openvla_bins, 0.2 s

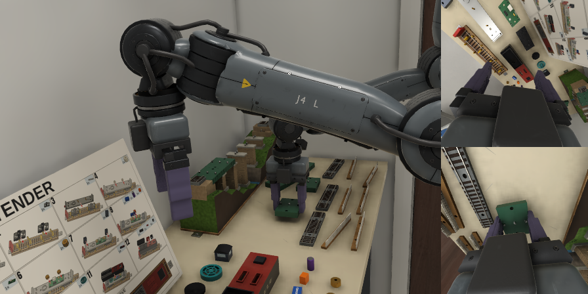R 170 144 1078, 9 95 31, -93 -4 38, 53. L -68 69 623, 9 95 31, -31 -27 91, 94. Base. Camera 516, -9 -95 -31

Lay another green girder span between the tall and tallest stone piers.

113 101 136 128 128 128 119 128 128 128 128 128 128 255 128 128 128
